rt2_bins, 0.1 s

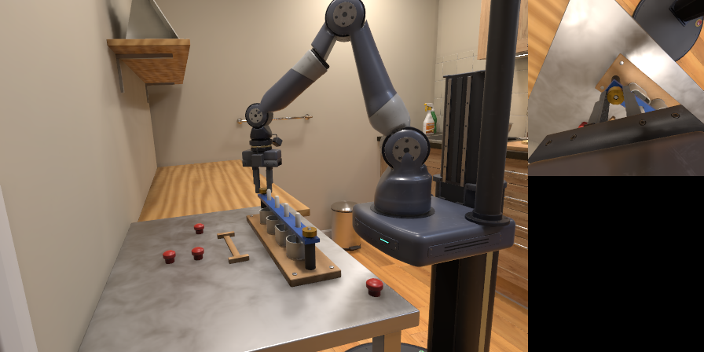R 396 -206 104, 0 0 -100, -81 59 0, 27. Base. Camera 644 725 342, -26 -95 -20, -96 27 -6

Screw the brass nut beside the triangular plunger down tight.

0 128 128 128 128 128 85 220 128 128 128
